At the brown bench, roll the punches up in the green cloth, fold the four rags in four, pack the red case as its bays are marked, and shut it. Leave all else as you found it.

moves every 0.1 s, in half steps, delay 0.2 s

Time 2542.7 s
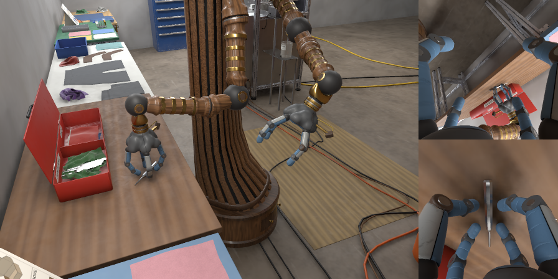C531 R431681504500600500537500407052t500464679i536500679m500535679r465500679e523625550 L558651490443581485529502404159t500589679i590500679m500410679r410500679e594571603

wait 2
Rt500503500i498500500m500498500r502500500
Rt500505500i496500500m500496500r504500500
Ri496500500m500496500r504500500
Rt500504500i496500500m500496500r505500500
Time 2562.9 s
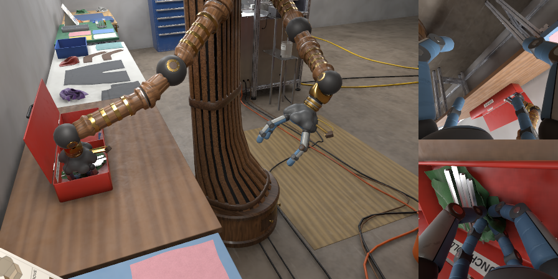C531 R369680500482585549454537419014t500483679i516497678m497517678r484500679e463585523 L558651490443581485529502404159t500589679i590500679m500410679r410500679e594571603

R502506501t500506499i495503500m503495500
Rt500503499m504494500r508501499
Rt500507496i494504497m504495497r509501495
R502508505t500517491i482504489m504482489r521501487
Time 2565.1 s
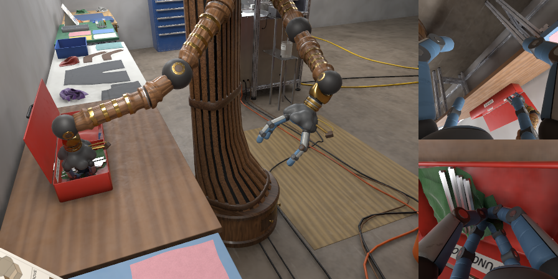C531 R370679497488593535456527414002t500489679i511498679m497511678r491499678e468588521 L558651490443581485529502404159t500589679i590500679m500410679r410500679e594571603

R506496483474498490500
R506496485476500491500
R506496485476500491500
R506496483472500489500
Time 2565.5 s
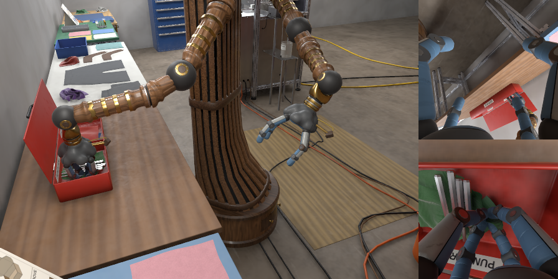C531 R372678493493598517458513410002t500489679i511498679m497511678r491499678e472589520 L558651490443581485529502404159t500589679i590500679m500410679r410500679e594571603

R507496481470500489500
R507496481470500489500
R507496481470500489500
R507498481468500488500
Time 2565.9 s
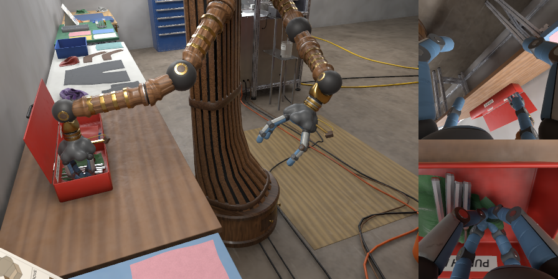C531 R374678488500600499458499409002t500489679i511498679m497511678r491499678e472589520 L558651490443581485529502404159t500589679i590500679m500410679r410500679e594571603

R507498481468500488500
R507498481470500489500
R507498481472500489500
R504498489479500492500
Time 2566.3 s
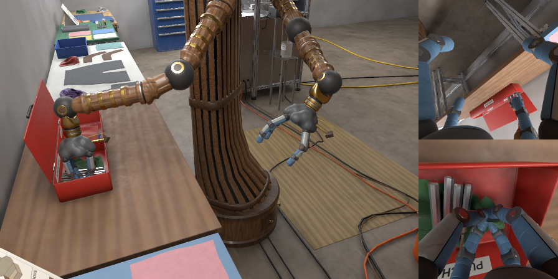C531 R375678484508597478457483411002t500489679i511498679m497511679r491499678e470589521 L558651490443581485529502404159t500589679i590500679m500410679r410500679e594571603

hold
hold
hold
hold
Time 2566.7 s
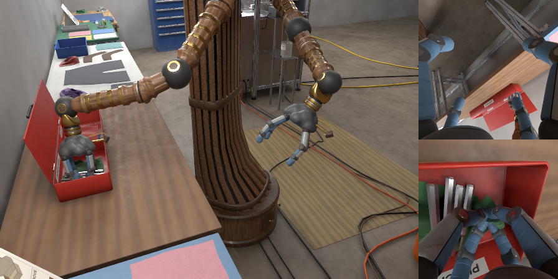C531 R376678481513593465456474414002t500489679i511498679m497511679r491499678e467588522 L558651490443581485529502404159t500589679i590500679m500410679r410500679e594571603

R502494501
R502488505
R502484507
R499484508e500492496
R499484508e496490494
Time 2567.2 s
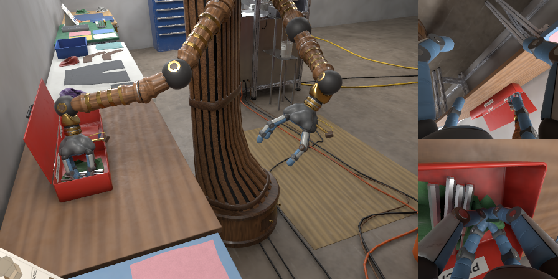C531 R376677482513593465456474414002t500489679i511498679m497511679r491499678e468588521 L558651490443581485529502404159t500589679i590500679m500410679r410500679e594571603

R499484508
R498486512
R497488514
R497488514
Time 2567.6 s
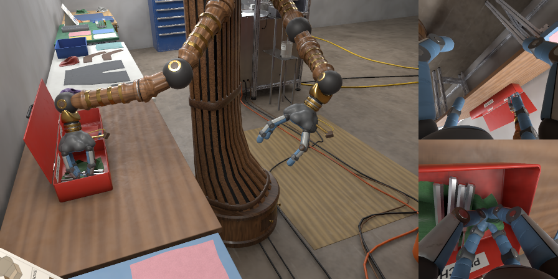C531 R376674483513593465456474414002t500489679i511498679m497511679r491499678e469588520 L558651490443581485529502404159t500589679i590500679m500410679r410500679e594571603

R496488516t500521486i471502480m503472480r527501480
R496488516t500515491i479502487m503480487r519501487
R496488516t500511493i484502491m503485491r514501491
R496492516
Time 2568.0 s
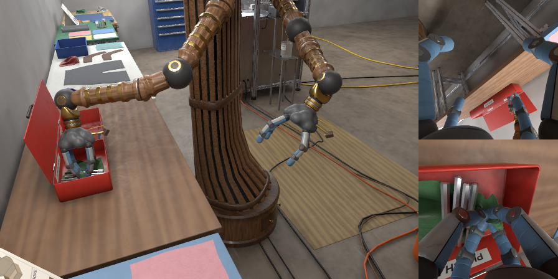C531 R376672486513593465456474414002t500489679i511498679m497511678r491499678e469588520 L558651490443581485529502404159t500589679i590500679m500410679r410500679e594571603

R496496518t500514492i481502489m503482489r518501489
R495498519t500517490i478502485m503479486r521501486
R495498519t500519489i475502483m503476484r524501484
R496498518t500520487i472502481m503473481r527501481
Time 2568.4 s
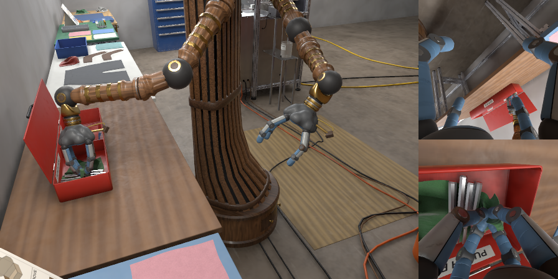C531 R375671489513593465456473414003t500488679i511498679m497511679r491499679e468588521 L558651490443581485529502404159t500589679i590500679m500410679r410500679e594571603

R496498516t500522485i469502478m503470478r529501478
R498498512t500517490i477502485m503477485r522501485
Rt500511494i485502491m503485491r515501491
hold
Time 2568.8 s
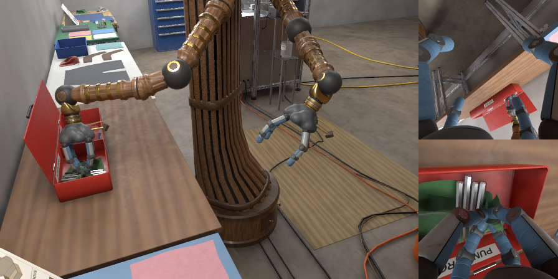C531 R374671492513593465456473414002t500489679i511498679m497511678r491499678e468588522 L558651490443581485529502404159t500589679i590500679m500410679r410500679e594571603

Rt500513492i483502489m503483490r516501490
Rt500515491i479501487m503480488r519501488
Rt500518489i475501484m503475484r524501484
R497500507t500520487i472501481m503472481r527501481
R497502514t500522485i469501478m503470478r529501478
R496504516t500523484i468501476m503468477r531501477
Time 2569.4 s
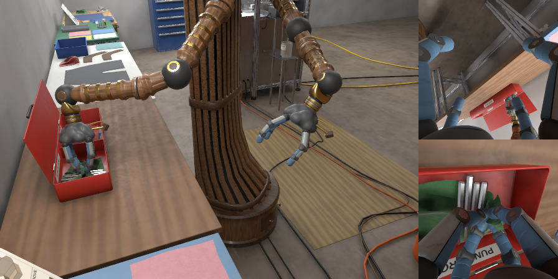C531 R374671492513593465456474414003t500489679i511499679m497512679r491499678e467588522 L558651490443581485529502404159t500589679i590500679m500410679r410500679e594571603

R496504516i468501477
R496502516t500522485
R496502516
R496502516
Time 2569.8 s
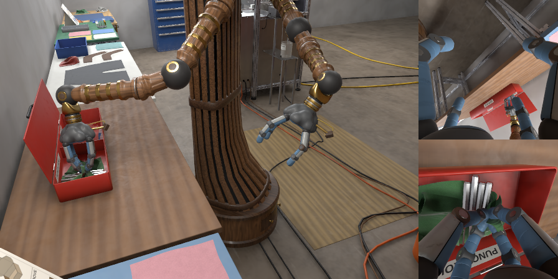C531 R373672495513593465456473414002t500490679i511499679m497511679r491499678e467589523 L558651490443581485529502404159t500589679i590500679m500410679r410500679e594571603

R497502514
R497502514
R498504512
R498504512
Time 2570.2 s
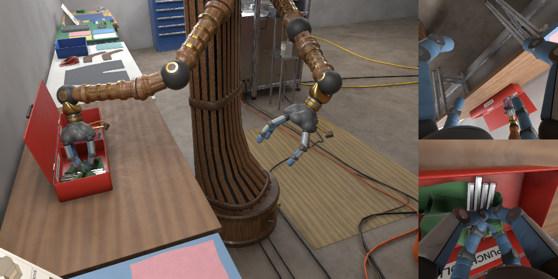C531 R373673498513593465456473414002t500490679i511499679m497511678r491499678e466590524 L558651490443581485529502404159t500589679i590500679m500410679r410500679e594571603

R496502511
R497500507
hold
hold
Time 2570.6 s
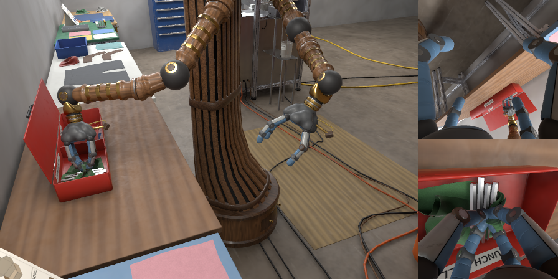C531 R372674499513593465456474414002t500490679i511499679m497511679r491499678e465590525 L558651490443581485529502404159t500589679i590500679m500410679r410500679e594571603

hold
hold
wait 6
R499500504507500503500
R499500504513500505500
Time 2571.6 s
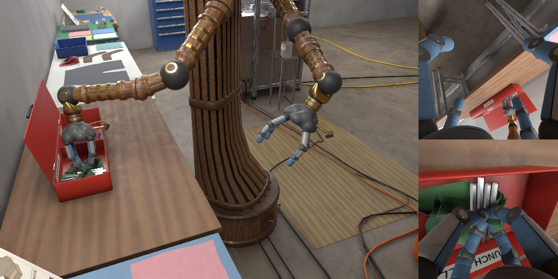C531 R372674499513593465456474414002t500490679i511499679m497511679r491499678e465590525 L558651490443581485529502404159t500589679i590500679m500410679r410500679e594571603

R501500503515500506500
R501502503515500506500
R500502504515500506500
R500502504515500506500e508498490
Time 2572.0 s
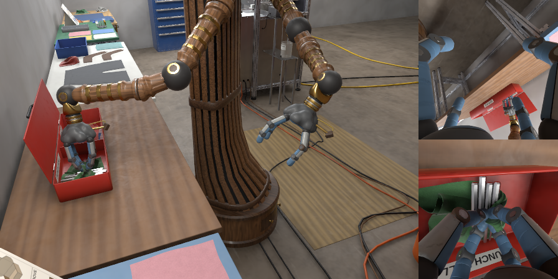C531 R372674500511595472457479412002t500490679i511499679m497511678r491499678e467591524 L558651490443581485529502404159t500589679i590500679m500410679r410500679e594571603

R499502504515500506500
R499502504515500506500m503469478r530501478
R500502506515500506500t500517489i475502483m503476484r523501484
R500500504511500504500t500506496i490502494m503490494r508501494
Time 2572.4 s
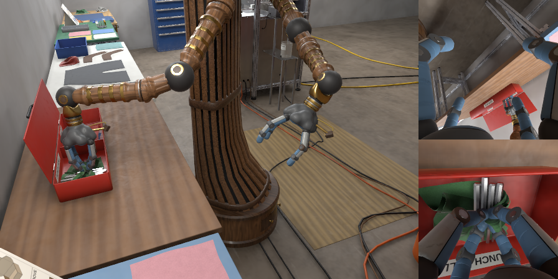C531 R372675500507598483458487410002t500490679i511498679m497511678r491499678e470591522 L558651490443581485529502404159t500589679i590500679m500410679r410500679e595572603

R499498504511500504500t500497500i502501500m503501500r496500500
R498498506511500504500m503502500r496501501
R498498506511500504500t500495500i505501500m503505500r493501501
R498498506511500506500t500498499i503502499m502503499r497500500
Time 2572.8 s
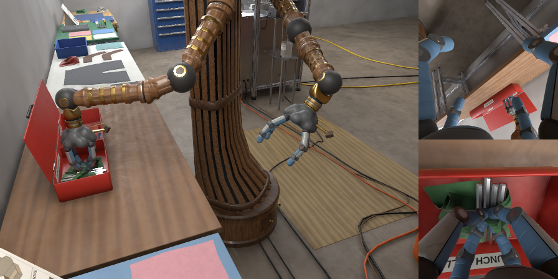C531 R372675501504600491458493410004t500489679i512499679m497512679r490500678e472592522 L558651490443581485529502404159t500589679i590500679m500410679r410500679e595572603

R499498504509500505500t500496500i506502499m502506500r495500500
R500500504509500504500i503501500m500503500r497500500
R500498506508500501500t500494500i505500500m499505500r494500500
R498498506506500502500t500497500i502499500m499502500r497500500
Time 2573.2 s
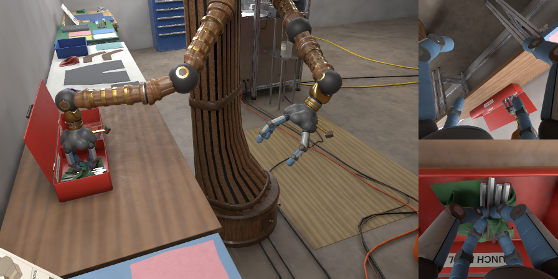C531 R371675502499600500458500409014t500484679i517501678m501517678r484500678e473593522 L558651490443581485529502404159t500589679i590500679m500410679r410500679e594572603

R497498507t500494500i505499500m500505500r494500500
R499498508502500501500t500497500i503499500m500503500r497500500
R497498507502500501500t500494500i507500500m500506500r493500500
R497498507504500501500t500498500i503500500m500503500r497500500
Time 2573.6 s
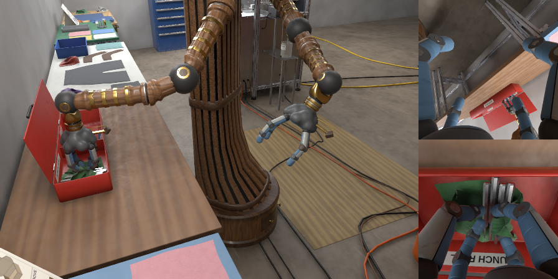C531 R371675503498600505458503409022t500479679i521500678m500521678r480500678e474593522 L558651490443581485529502404159t500589679i590500679m500410679r410500679e595572603

R497498507t500494500i507500500m500507500r493500500
R499498508504500501500t500497500i503500501m500503501r497500501
R498498510t500493500i507500501m500507501r493500501
R497496507504500501500t500497500i503500500m500503500r497500500
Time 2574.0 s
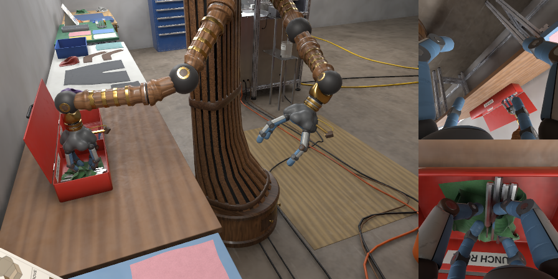C531 R370675504497600507458505409034t500473679i527500678m500527678r474500678e473593522 L558651490443581485529502404159t500589679i590500679m500410679r410500679e595572603

R497496507t500493500i507500500m500507500r493500500
R497498507502500501500t500498500i502500500m500502500r497500500
R497498507504500501500t500494500i507500500m500507500r493500500
R497496507t500498500i503500500m500503500r497500500
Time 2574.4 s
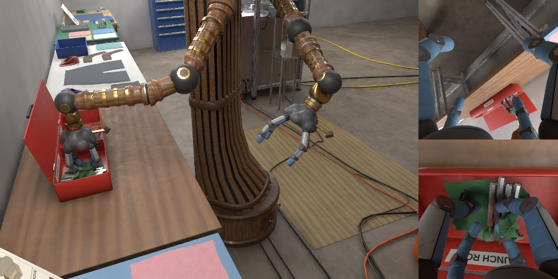C531 R370674505496599510458507410046t500467679i532500679m500533679r468500679e474593522 L558651490443581485529502404159t500589679i590500679m500410679r410500679e595572603

R497496507504500501500t500493500i508500500m500508500r493500500
R497498507
Rm500504500
Rr498500500
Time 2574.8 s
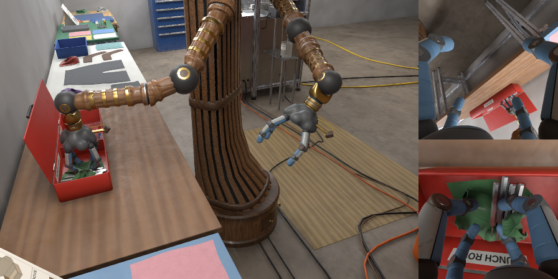C531 R369674506495599512458509410057t500462679i538500679m500538679r462500679e473594522 L558651490443581485529502404159t500589679i590500679m500410679r410500679e595572603

R500498504
hold
R499496502
R499480502
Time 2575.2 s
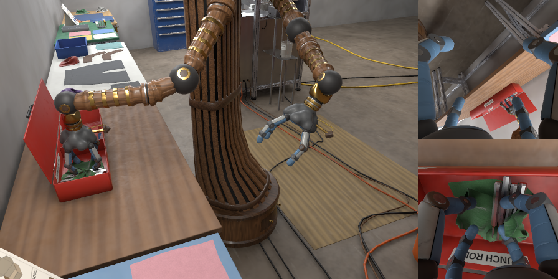C531 R369674507495599513458509410065t500457679i543500679m500542679r458500679e473594522 L558651490443581485529502404159t500589679i590500679m500410679r410500679e595572603

R499462504
R501452503
R502452501t500499500m500501500r499500500
R502458494501500503500e504484484
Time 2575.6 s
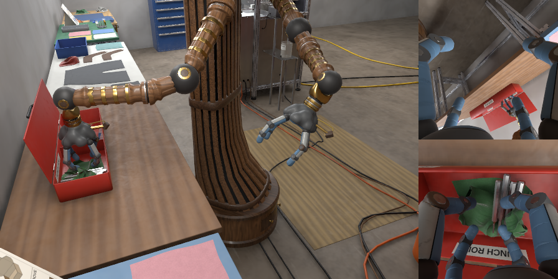C531 R369669507495599513458509410065t500457679i543500679m500542679r458500679e474593522 L558651490443581485529502404159t500589679i590500679m500410679r410500679e595572603

R502464488500500504500i501500500m500501500r499500500
R504466484500498504500m500501500
R505468487500498504500
R503466486500500506500
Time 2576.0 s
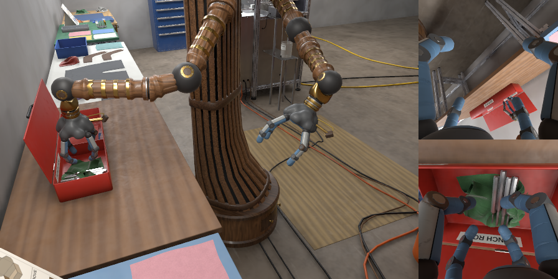C531 R370660505492599513458508410067t500457679i543500679m500543679r457500679e476591519 L558651490443581485529502404159t500589679i590500679m500410679r410500679e594571603

R503466486500500506500t500499500i501500500m500501500r499500500
R504466484502498507500
R506468485502498505500t500497500i503500500m500502500r497500500
R511476481502500505500t500496500i504500500m500504500r496500500
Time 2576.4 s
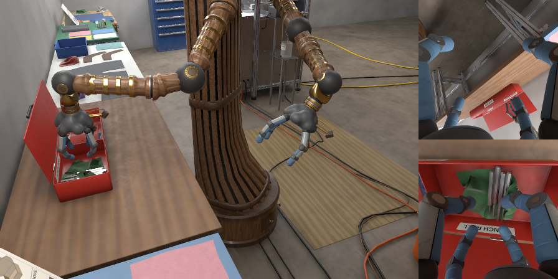C531 R370653501488598513458507409068t500456679i544500679m500544679r456500679e480591516 L558651490443581485529502404159t500589679i590500679m500410679r410500679e594571603

R518484475504500506500t500498500i502500500m500502500r498500500
R521488474508498507500t500496500i505500500m500505500r495500500
R521488474508498507500t500498500i503500500m500503500r497500500
R521488474506500507500t500494500i506500500m500506500r494500500
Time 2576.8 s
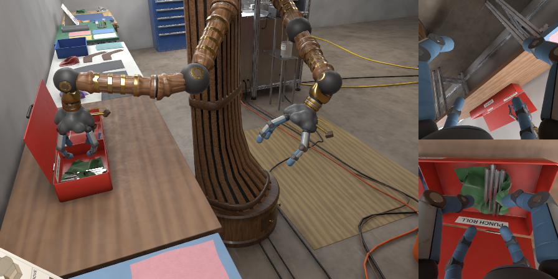C531 R373648496483597516459507409075t500453679i547500679m500547679r453500679e484591514 L558651490443581485529502404159t500589679i590500679m500410679r410500679e594571603

R522488474506500507500t500498500i502500500m500502500r498500500
R522488476508498507500t500494500i506500500m500506500r494500500e524496488
R521488474508498507500t500498500i502500500m500502500r498500500e521496489
R521486474505500508500t500493500i507500500m500507500r493500500e518498492
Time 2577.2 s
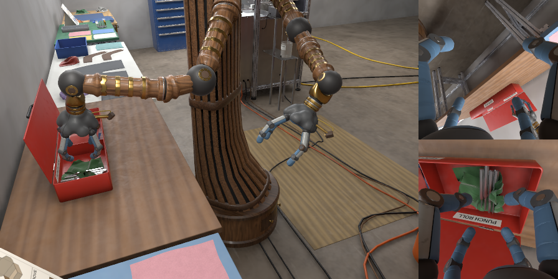C531 R377646490478595520459510409084t500448679i552500679m500552679r448500679e489592513 L558651490443581485529502404159t500589679i590500679m500410679r410500679e594571603

R520488475506498507500
R512492485
R503498497502500501500
hold
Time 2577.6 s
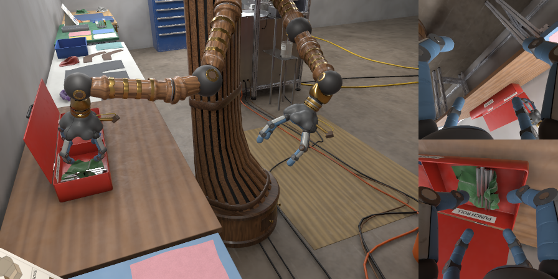C531 R382644483472593525460513409098t500441679i559500679m500558679r442500679e494592511 L558651490443581485529502404159t500589679i590500679m500410679r410500679e594571603

hold
R492508510493500495500i499500500m500499500r501500500
R484516513489500489500t500504499i494500499m500494499r506500499
R481520516488502487500t500502500i497500500m500497500r503500500
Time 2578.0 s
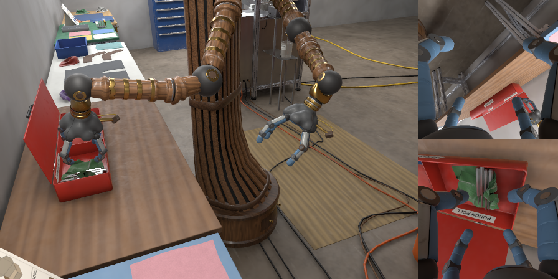C531 R382644483472593525459513410099t500440679i559500679m500559679r441500679e495592511 L558651490443581485529502404159t500589679i590500679m500410679r410500679e594571603

R481520516488502487500t500504500i495500499m500495499r505500499
R481520516488502487500t500509498i487500497m500487497r513500497
R481520516487502489500t500504500i497500500m500498500r502500500
R484520515487500489500t500502500i497500500m500496500r503500500
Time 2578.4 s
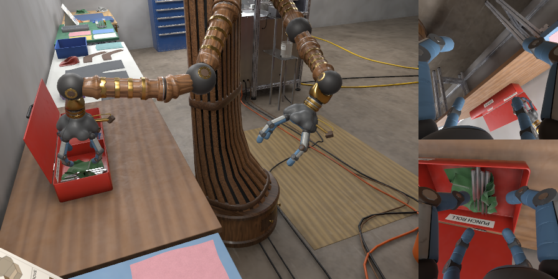C531 R379648486480596518459509409092t500443679i556500679m500555679r445500679e489590512 L558651490443581485529502404159t500589679i590500679m500410679r410500679e594571603

R484520515488500487500i503500502m500503502r497500502
R482518515488502487500t500501500i498500500m500498500r502500500
R481518516487502489500t500505499i493500498m500493498r507500498
R481520516487502489500t500499501i500501500m500499500r500500501
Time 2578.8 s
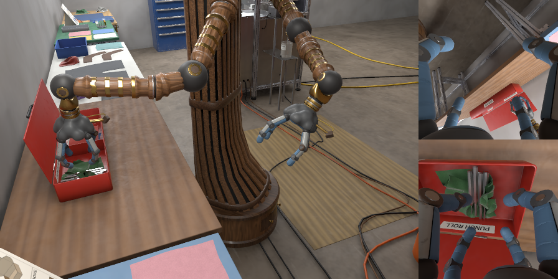C531 R376653488490599510459505409082t500448678i550500678m500550678r450500678e482588513 L558651490443581485529502404159t500589679i590500679m500410679r410500679e594571603

R484522515487502489500t500503500i495500499m500494499r506500499
R490526509492500493500t500500501i503500501m500504501r497500501
R496530505
R499532502i504500501
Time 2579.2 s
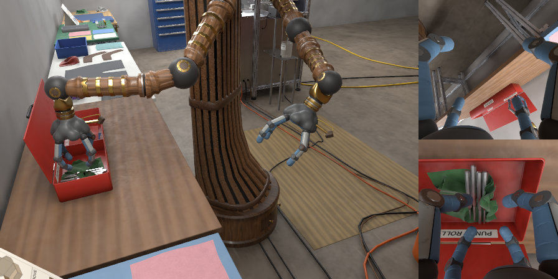C531 R372659491499600500458500409075t500450678i546500678m500545678r454500678e474585515 L558651490443581485529502404159t500589679i590500679m500410679r410500679e594571603

R499532502i502500501
R499530502
R499530502
R501524503
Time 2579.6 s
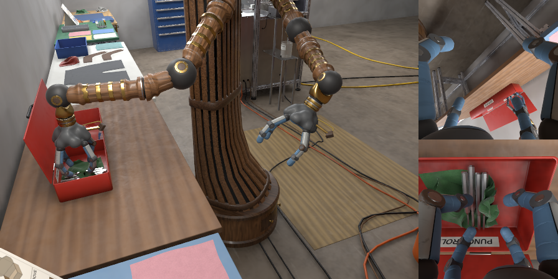C531 R371666490500600500458500409079t500450679i550500679m500550678r451500678e472587517 L558651490443581485529502404159t500589679i590500679m500410679r410500679e594571603

R500518504
R499514504
R499512502e487494500
R499512502
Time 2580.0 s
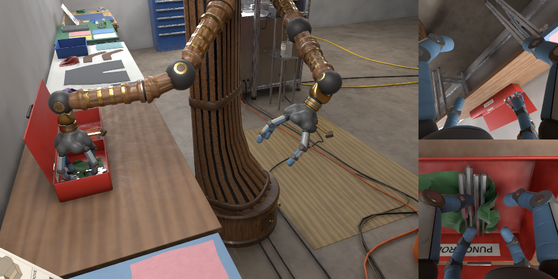C531 R371672490500600500458500409080t500450679i550500679m500550678r451500679e471588519 L558651490443581485529502404159t500589679i590500679m500410679r410500679e594571603

R501512503
R500514504
R499510504
R499506504
